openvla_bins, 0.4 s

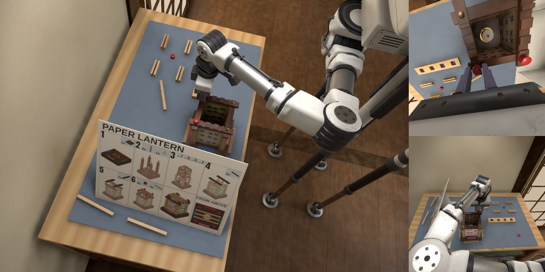R -2 -135 1019, -10 43 90, -23 87 -44, 25. Base. Camera 1852, 10 -43 -90

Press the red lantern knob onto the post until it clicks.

129 122 115 130 127 129 57 128 128 128
